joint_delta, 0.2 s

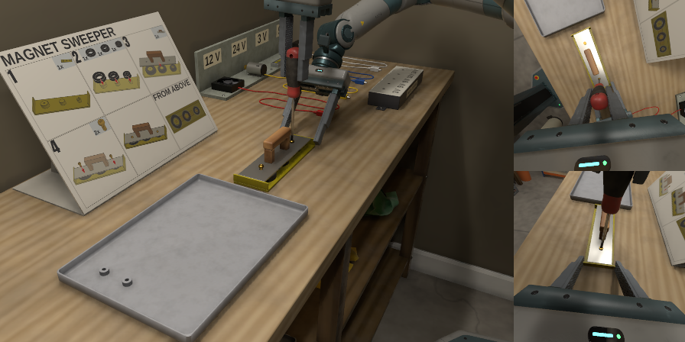R joints 93 52 -109 115 -75 32 -29, 569 -105 22, 13 69 -71, 98 -19 0, 75. L joints 128 2 -121 88 131 -68 134, 577 -62 178, 1 1 -100, 92 -39 1, 32. Torso joints 629. Camera 338 875 473, 28 -83 -48, -95 -32 0

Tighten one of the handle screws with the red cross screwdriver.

R501501501500502502499490 L446527576496428444147468 T499
